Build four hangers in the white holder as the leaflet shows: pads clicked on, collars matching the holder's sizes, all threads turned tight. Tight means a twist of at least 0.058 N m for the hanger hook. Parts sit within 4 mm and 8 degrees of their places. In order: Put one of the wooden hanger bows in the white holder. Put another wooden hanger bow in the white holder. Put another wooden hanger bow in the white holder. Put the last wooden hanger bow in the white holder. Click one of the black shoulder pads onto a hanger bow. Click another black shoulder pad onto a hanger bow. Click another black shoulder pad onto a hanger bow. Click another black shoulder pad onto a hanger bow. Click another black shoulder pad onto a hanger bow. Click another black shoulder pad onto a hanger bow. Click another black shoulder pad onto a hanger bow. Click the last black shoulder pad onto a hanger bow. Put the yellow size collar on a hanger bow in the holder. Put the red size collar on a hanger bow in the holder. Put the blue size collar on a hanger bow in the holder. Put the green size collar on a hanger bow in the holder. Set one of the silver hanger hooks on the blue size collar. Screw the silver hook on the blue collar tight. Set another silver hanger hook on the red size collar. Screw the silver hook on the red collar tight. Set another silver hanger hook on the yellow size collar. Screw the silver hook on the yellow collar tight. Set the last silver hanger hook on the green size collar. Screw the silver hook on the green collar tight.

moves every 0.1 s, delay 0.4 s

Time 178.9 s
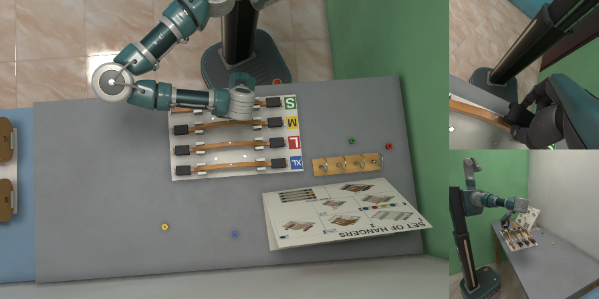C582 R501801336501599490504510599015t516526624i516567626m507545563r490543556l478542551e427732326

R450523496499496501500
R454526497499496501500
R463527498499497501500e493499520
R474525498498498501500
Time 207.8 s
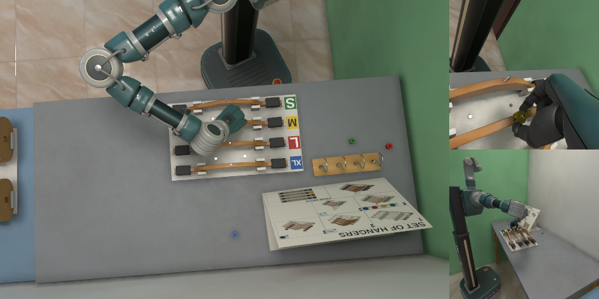C582 R499809316500600500564499577009t515530624i515562625m507545562r490543556l478542551e420736334

Rm500500506r500500504l500499504
Ri500502500m500500506r500500504l500500503
Rm500500502l500500502
Rm500500502r500500502
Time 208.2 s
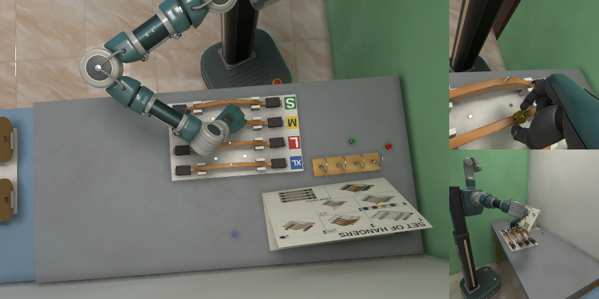C582 R499809316500600500564499577016t515525624i516568625m507544566r490542559l478541553e420736334

Rm500500502
R500497501r500499502l500500501
R500493502
R501486502
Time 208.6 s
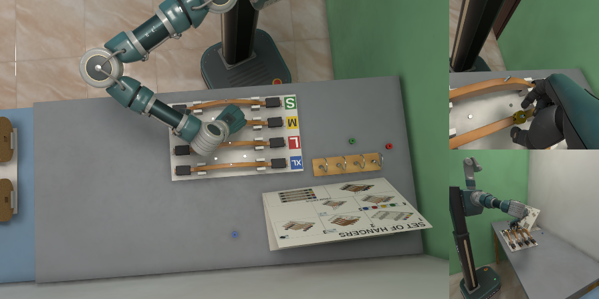C582 R499809316500600500564499577020t515523624i515571625m507544572r490541564l478540558e420736334

R502478501l501499501
R508475500500501500500
R518479500499503499500
R532488498499505499500
R544498496499507498500e518509476
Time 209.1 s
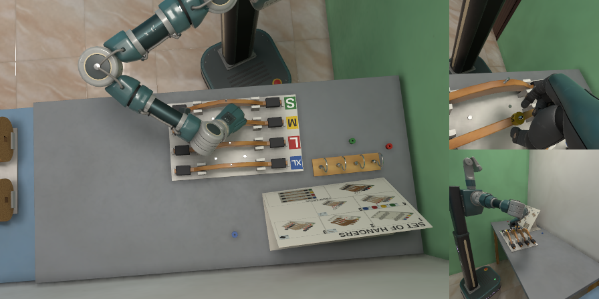C582 R499807317500600500564500577020t515523624i515572625m507543574r490540566l478540559e420735335

R552505494498509498500
R554508494497509498500
R555509496497509498500
R555509496497510498500
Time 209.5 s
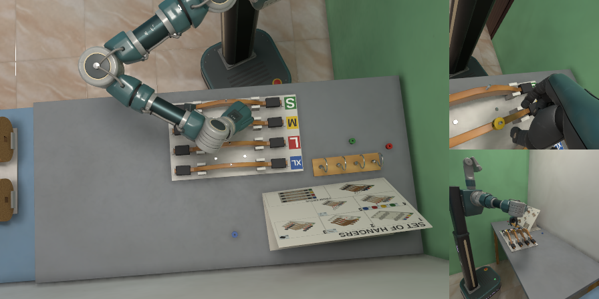C582 R506798316501600499567500574020t515523624i515572625m507543574r490540566l479539560e421735333

R555509495497510498500
R555509495497509498500
R555509495497509498500
R555509495497510498500e542510479
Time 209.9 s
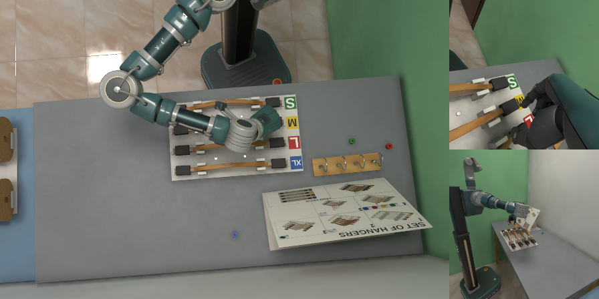C582 R528801313503600496576500565020t515523624i515572625m507543574r490540566l479539560e433742320

R555509494497510498500
R555509494497509498500
R555510495497509498500
R555510495496510499500
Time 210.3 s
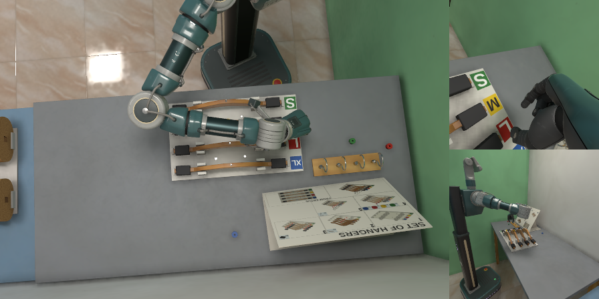C582 R551805311505600492584500555020t515523624i515572625m507543574r490540566l479539560e450749310

R556509495496510499500
R556509495497509498500
R555510495497509498500
R554510494496510499500
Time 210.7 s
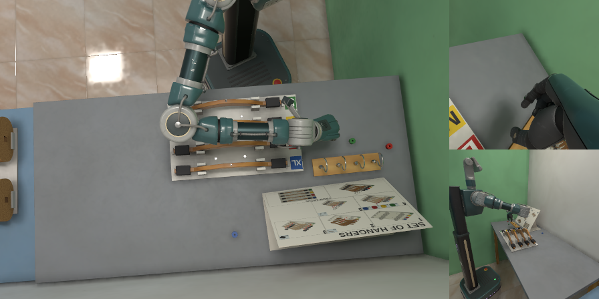C582 R574809309506599488590500543020t515523624i515572625m507543574r490540566l479539560e469753303

R555510494496510499500
R555510495497510499500e554504509
R554511495497509499500
R552511494496509500500
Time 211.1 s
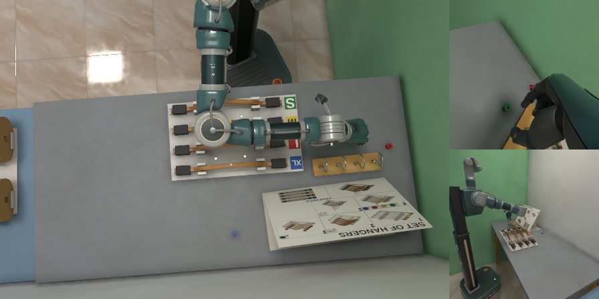C582 R597813306506599484595500531020t515523624i515572625m507543574r490540566l479539560e490757302

R544514495497508500500
R532517497497506499500
R518518498
R507516500499502500500
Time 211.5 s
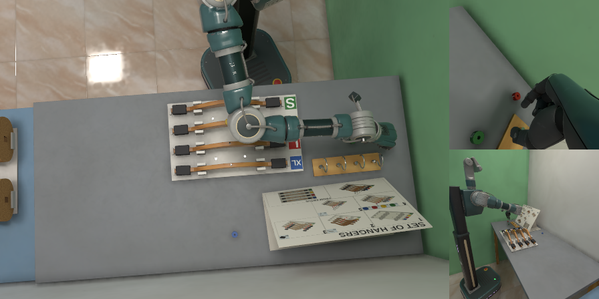C582 R620817304504598479598500518020t515523624i515572625m507543574r490540566l479539560e513759306

R501510500
hold
hold
hold
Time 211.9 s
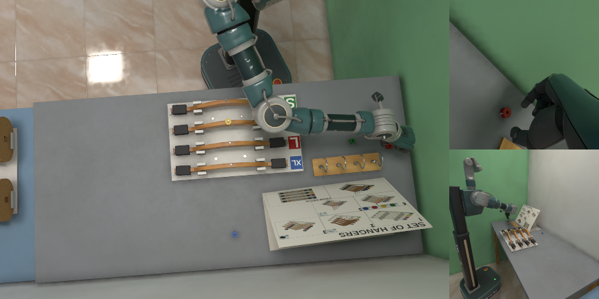C582 R634823303502597476600500510020t515523624i515572625m507543574r490540566l479539560e528762313

hold
hold
hold
R499500501
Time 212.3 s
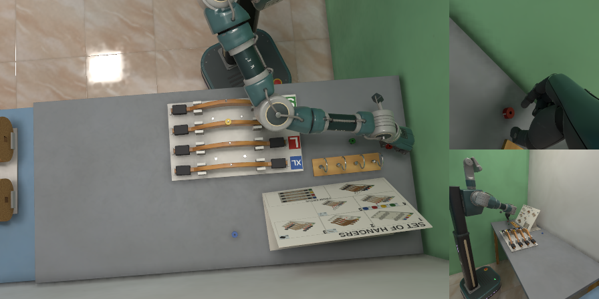C582 R635825302502597475600500509020t515523624i515572625m507543574r490540566l479539560e529763314

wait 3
R502503501
R504507501
R506512502500499500500
R507515502
R505516502
R503514502
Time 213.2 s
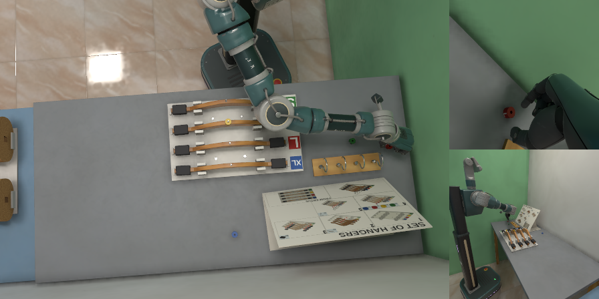C582 R635826302502597475600500508020t515523624i515572625m507543574r490540566l479539560e529763314

R501510501
R500506501
R499504501
Rt500504500i500498500
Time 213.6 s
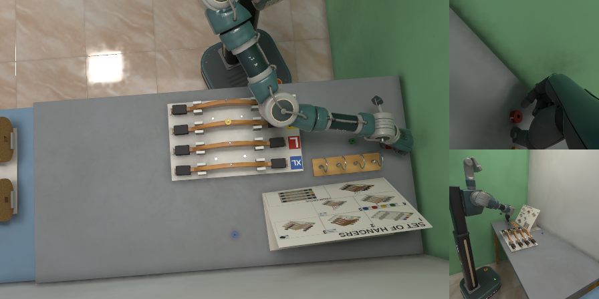C582 R637833303502597476600500509020t515523624i515572625m507543574r490540566l479539560e532766318

R499504501500500500500t501510498i501491499m500500497r500500497l500500498
Rt502517496i502485497
Rt502514497i502487497m500500497l501500497
R498502500m500500497r500500497l501501497
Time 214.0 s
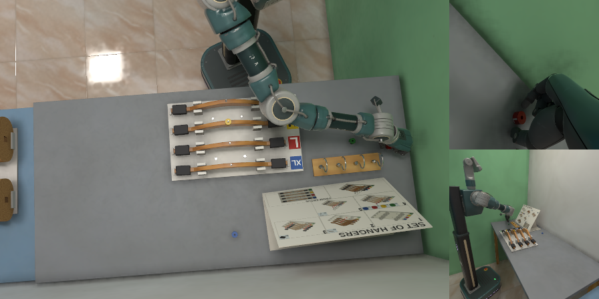C582 R638834303502597475600500509020t515523624i515571625m507543574r490540566l479539560e533767319

R497499501t500503500i501495499m500500497
Ri500494499m500500497r500500497l500500498
Ri500496500m500500497r499500497l500500498
Rt500501500i499499500m500500497l500500498
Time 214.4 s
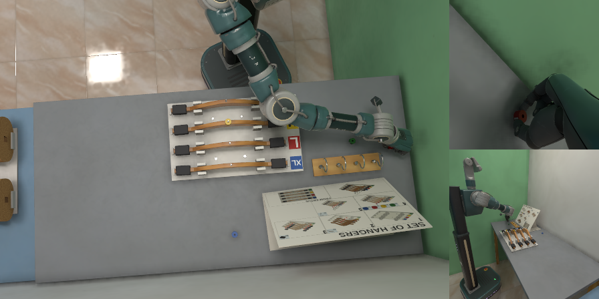C582 R638834303503597475600499510005t516534622i516564624m507543571r491540563l479539557e533767319

Rt500501500i500500501r500501498
Rt500502500i500499500m500501499l500501499
Rm500501500r500502500l500501500
hold
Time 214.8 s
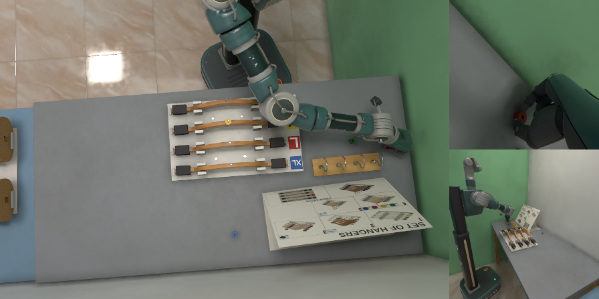C582 R638834303503597476600500509006t515533623i516563624m507544567r490540560l479539554e533767319

Rt500503500i500498500m500500501
R500499501
R500495501
R498489501t501503499
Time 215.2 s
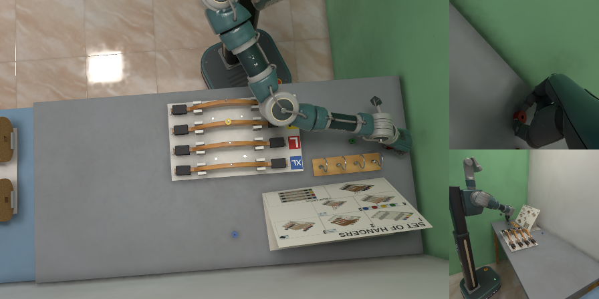C582 R637834303503597475600500509007t515532623i516563625m507544565r490541559l479540553e533767319

R491480501500498500500t501504499i501496499e489490488
R482474500500496500500e478488482
R468473501500493500500i500495499e465489477
R456476501500491500500i500495499e453491476
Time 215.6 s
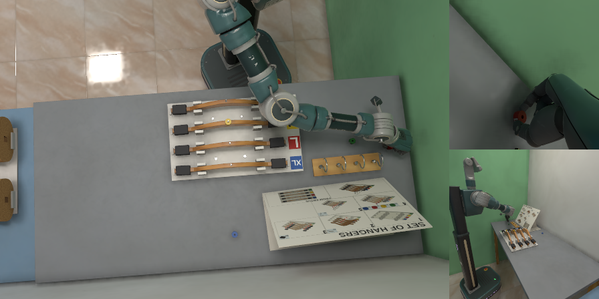C582 R638833303502597476600500509006t515533624i515564625m507544566r490542559l479541553e533767318

R448480500500489500500t500505499i500494499e447491478
R446484501500488500500t501506498i501493498m500500499r500500499l500501499e446491482
R445487501500488501500t501508498i501492498m500501498r500501498
R444489501500488501500t501509497i502491497l500501498
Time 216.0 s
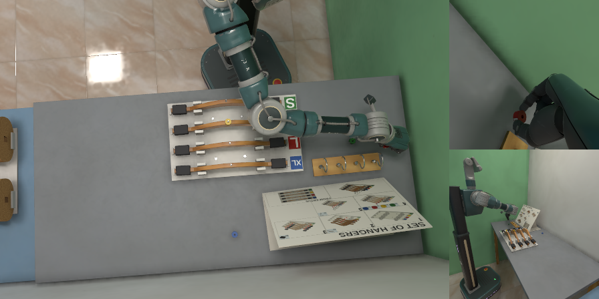C582 R628823302504597475599500516006t515533624i515563625m507544566r490542559l479541553e524763311

R444490501501487501500t501510497i502490497m500501498r500501498
R444490501501487500500
R444490501501488500500
R444490501500488501500e449488505
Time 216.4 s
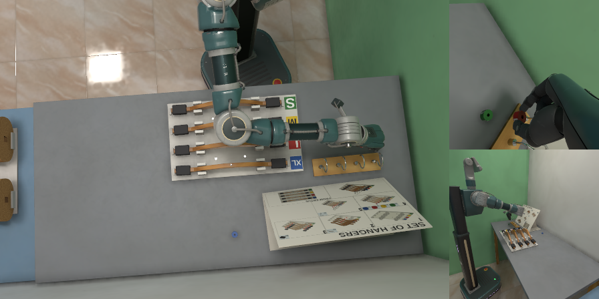C582 R605816302508597476595500532005t515533624i515563625m507545565r490542558l478541553e501759303

R444490501500487501500e451487508
R444489500501487501500e452488512
R444490500501488500500e452489516
R445490501500488500500
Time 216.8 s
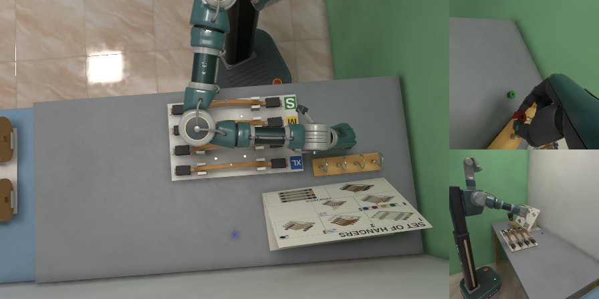C582 R582812301513597478588499548005t515534624i516562625m507545563r490543556l478542551e478755302

R444490501500487501500
R445489500500487501500
R444490500501488500500
R444490500501488500500
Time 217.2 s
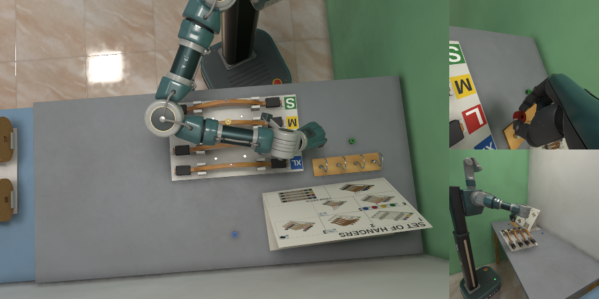C582 R559808301516597480578500563005t515534624i516562625m507545563r490543556l478542551e457750306

R444489500500488500500
R445489501500487501500
R445490500500488501500
R447491500500488501500
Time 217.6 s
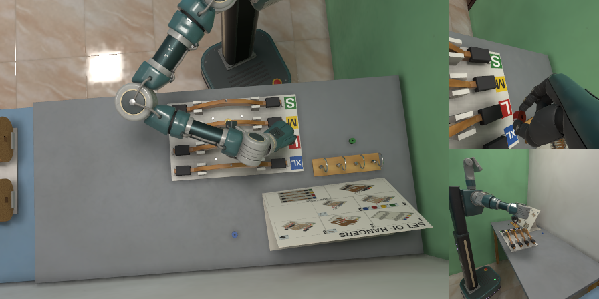C582 R535804300519597484565500576005t515534624i516562625m507545563r490543556l478542551e440745315

R454495500500490500500
R465500500501492500500
R479505500501495501500t501508498i500493498
R491507500500498501500t501505499i500496499
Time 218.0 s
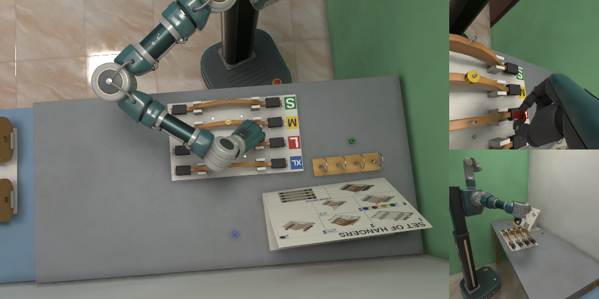C582 R512799300522597487551500586005t515534624i516562625m507545563r490543556l478542551e427739326

Rt501504499i500497499m499499501r500500501l500500501
R500501501m499499502r500499502l501499502
Rm500499503
Rr500499502
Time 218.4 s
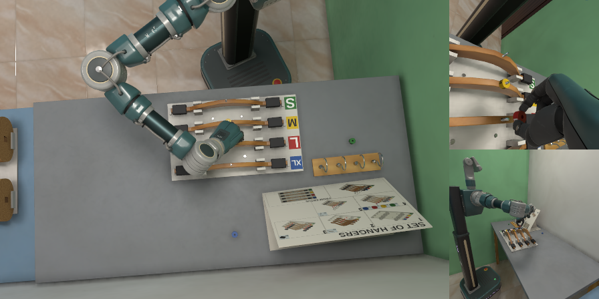C582 R500800299523597490542499591006t515533624i515562625m507545563r490543556l478542551e422736332

hold
hold
hold
R502499501
hold
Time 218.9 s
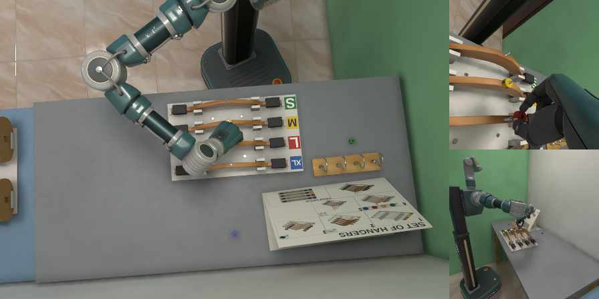C582 R499801299523597489542500591006t516533624i515563625m507544566r490542559l479541553e422736332

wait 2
R500500502
R500501501
R500503501
R500505501
R500507501
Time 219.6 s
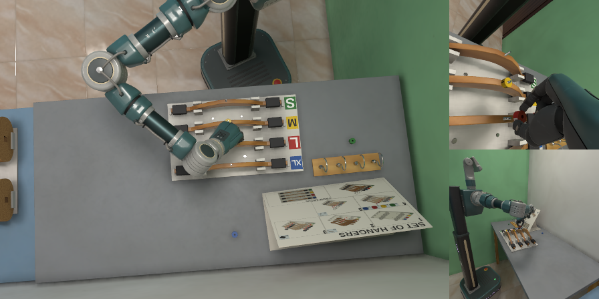C582 R500801299523597489542500591006t516533624i515563625m507544566r490542559l479541553e422736332

R500507501t499504499l500500501
R500506501
R500505502
R500504502
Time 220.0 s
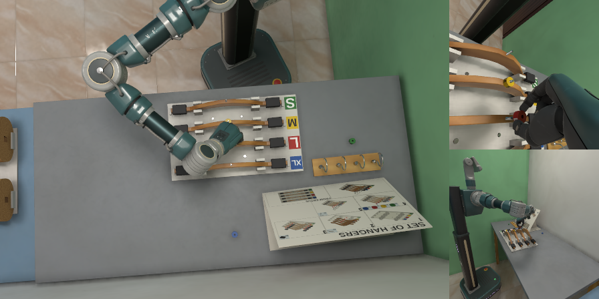C582 R499802299523597489542500591006t516533624i515563625m507544566r490542559l479541553e422736332

hold
R501501501
hold
hold
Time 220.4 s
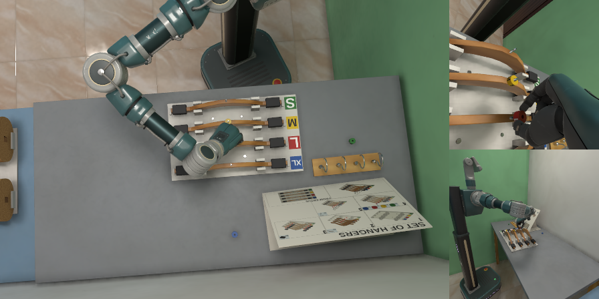C582 R499805299523597489543500591005t515533624i515563625m507544566r490542559l479541554e422737331

hold
R500501501
R500503501
R501506502
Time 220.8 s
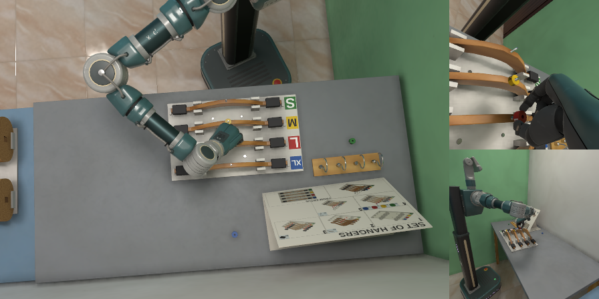C582 R499806299523597489542500591005t514533624i515563625m507544566r490542559l479541554e423737331

R501508502
R500507501
R500505501
hold
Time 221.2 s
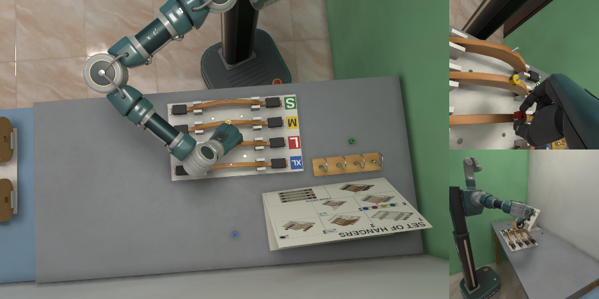C582 R499807299523597489543500591005t514533624i515563625m507544566r490542559l479541554e423737331

hold
Rt502505499i501495499
Rt502504499i501496499l500500499
Rt501503500i500497500
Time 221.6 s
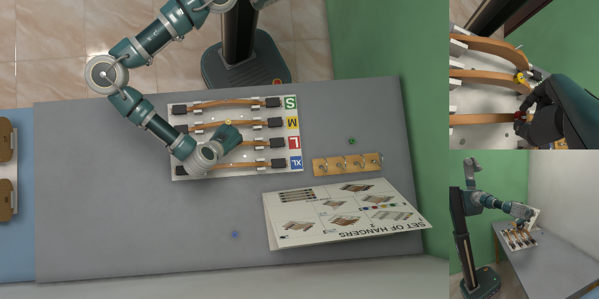C582 R499809299523597489542500591005t514533624i515563625m507544566r490542559l479541554e423738331

Rt500501500i500499500l501500500
Rt499500500i500501500l500500501
Rt499499500
Rt500498500i500502500
Rt500497500i500503500
Rt500492500i499506500m500500501r500500501
Rt500492500m500500502r500499503l501499502
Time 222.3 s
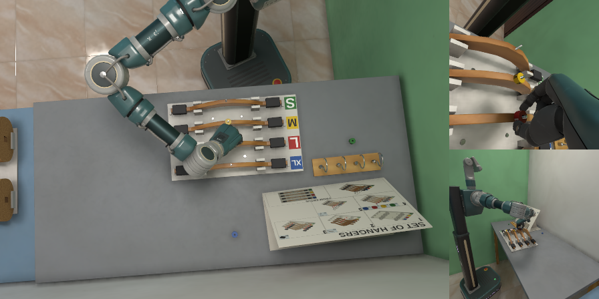C582 R499809299523597489542500591007t514533624i515564625m507544566r490542559l479541554e423738331

Ri500503500m500500506r500498503l501498503
Rt501497500i500501500r500498503l500499504
Rm499500505r500499503l500499502
Rl500500502
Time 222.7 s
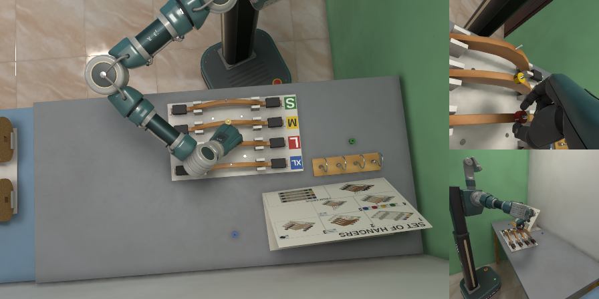C582 R499809299523597489542500591014t514527624i515569625m507544567r490542560l478541554e423738331

Rt500499500
R501495501m500500501r500501501
R501490501r500501501
R500482501
R500476500
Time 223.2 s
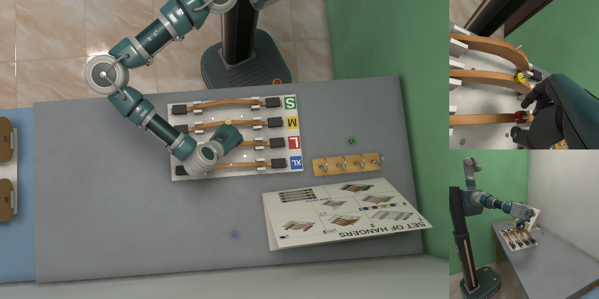C582 R499809299523597489542500591019t515523624i515571625m506544573r491539564l478539558e423738331

R501477493500504500500
R501482484500508500500
R501493472500512500500e505500493
R502502462500515500500e509501488
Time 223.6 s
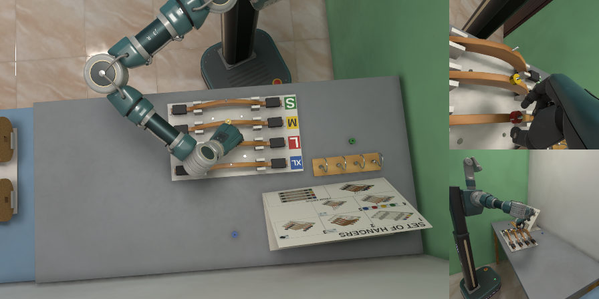C582 R499806299523597489543500591020t515522624i515571625m506544574r491540565l479539559e423737331

R502509457500518500500e511506487
R502511457500519500500e511508488
R502512457500519500500
R502513456499519500500
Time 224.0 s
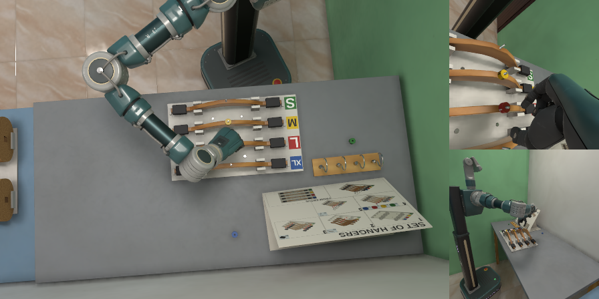C582 R499799292522597487551500586020t515522624i515571625m506544574r491540565l479539559e423736330

R502515456499519500500
R501515456499519500500
R501515456499519500500
R502514456499519501500
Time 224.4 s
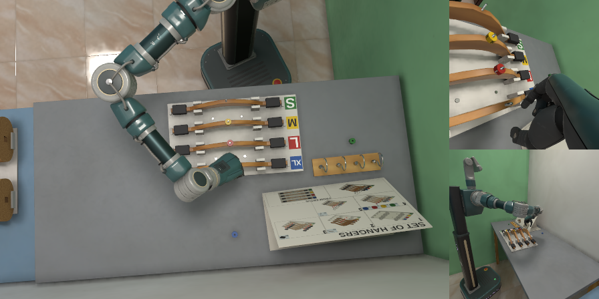C582 R500803273517597483572499569020t515522624i515571625m506544574r491540565l479539559e428739324

R502515456500519501500e526510482
R503515456500518500500e530510481
R502515457499518500500e531511482
R502517461499517500500e533512484
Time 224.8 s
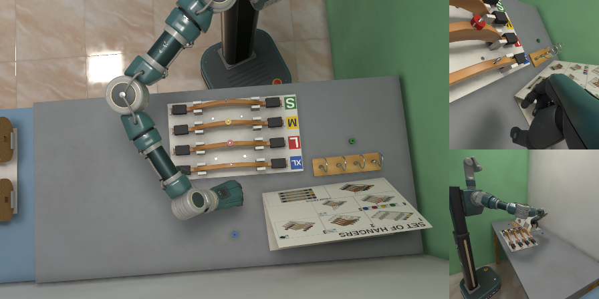C582 R501810254512597479588499547020t515522624i515571625m506544574r491540565l479539559e436744318

R501518471499513500500
R501519481499508500500
R501516491499504501500
R501511498
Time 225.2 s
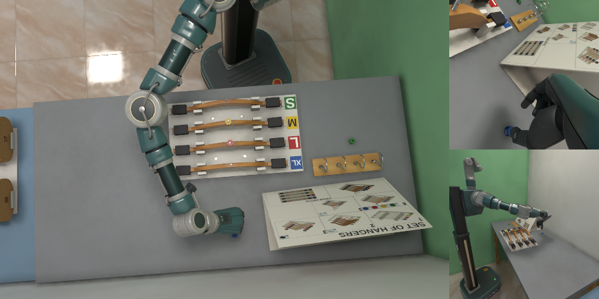C582 R502817235506597477597500523020t515522624i515571625m506544574r491540565l479539559e448748311

R501505502
hold
R500499502
R500499502
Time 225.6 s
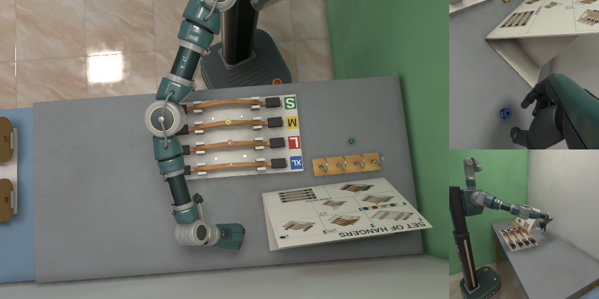C582 R502824225502597476600500509020t515522624i515571625m506544574r491540566l479539559e458753307

hold
hold
hold
R501498502
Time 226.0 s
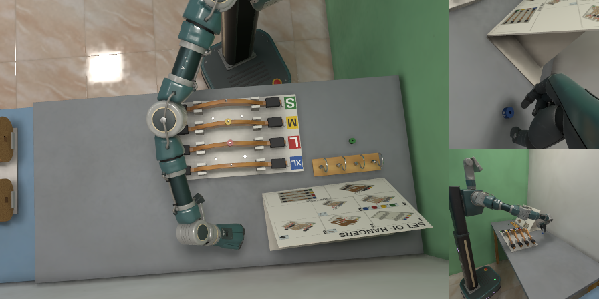C582 R502826225502597476600500509020t515522624i515571625m506544574r491540565l479539559e459753307

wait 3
R502502503
R504506503
R506512504499501500500
R507515504
R505515504
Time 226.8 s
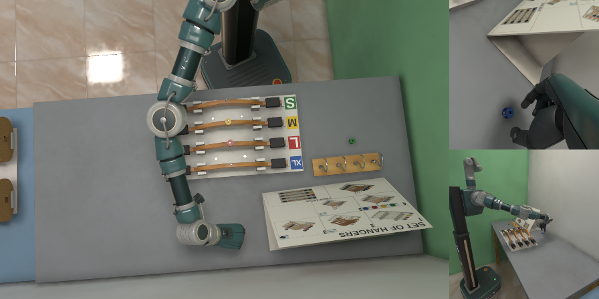C582 R502826225502597476600500509020t515522624i515571625m506544574r491540566l479539559e459753307

R503512502
R501509502
R500506502
hold
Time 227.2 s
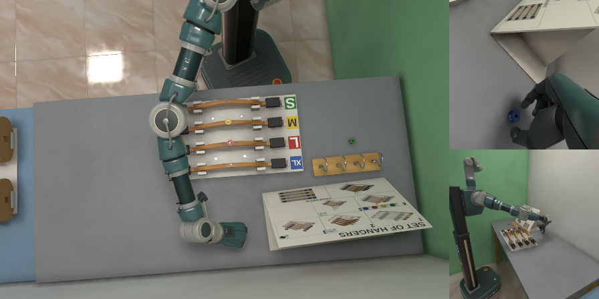C582 R504831226502597475600500508020t515522624i515571625m506544574r491540566l479539559e460756307

hold
R501500502t500502500i500498500
R501499502t500507500i500492500
Rt500511500i500489500
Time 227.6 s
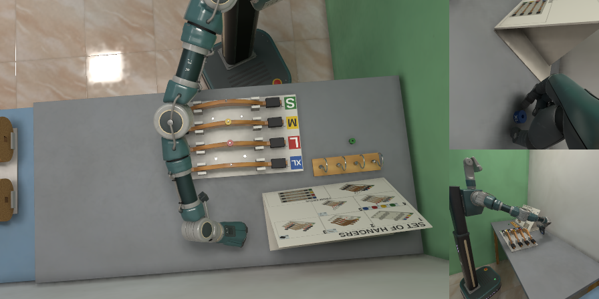C582 R505835226502597475600500508020t515522624i515571625m506544574r491540566l479539559e462758307

R500499502t501511500i501488500
Rt501502500i501496499
R499499502500500500500t501505498i501493497m500500498r499500498l500500499
Rt501510497i502489496m500500497r500500497l501500497
R501499502t501507498i501494498
